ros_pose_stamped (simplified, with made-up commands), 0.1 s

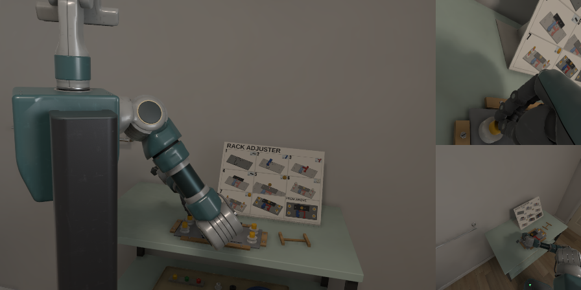R 321 -429 913, 6 -10 -99, 37 -92 11, 0, tips 14 44 123, 24 52 126, 6 53 126, -10 41 64, -21 40 57. Base. Camera -828 108 1478, 85 -47 -23, -47 -88 7
pose: {position: {x: 0.3205, y: -0.4288, z: 0.9127}, orientation: {x: 0.980, y: 0.192, z: 0.018, w: 0.053}}
gripper: {position: 0.0000}
thumb: {thumb_x: 0.0144, thumb_y: 0.0438, thumb_z: 0.1234}
index: {index_x: 0.0242, index_y: 0.0515, index_z: 0.1260}
middle: {middle_x: 0.0065, middle_y: 0.0528, middle_z: 0.1255}
ring: {ring_x: -0.0096, ring_y: 0.0405, ring_z: 0.0639}
little: {little_x: -0.0213, little_y: 0.0399, little_z: 0.0574}
base: {forward: 0.0000, left: 0.0000, turn_left: 0.000}

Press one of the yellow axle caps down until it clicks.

pose: {position: {x: 0.3230, y: -0.4333, z: 0.9092}, orientation: {x: 0.980, y: 0.192, z: 0.020, w: 0.054}}
thumb: {thumb_x: 0.0153, thumb_y: 0.0429, thumb_z: 0.1236}
index: {index_x: 0.0229, index_y: 0.0485, index_z: 0.1245}
middle: {middle_x: 0.0063, middle_y: 0.0508, middle_z: 0.1243}
ring: {ring_x: -0.0096, ring_y: 0.0406, ring_z: 0.0643}
little: {little_x: -0.0211, little_y: 0.0399, little_z: 0.0573}
base: {forward: 0.0002, left: -0.0001, turn_left: 0.000}
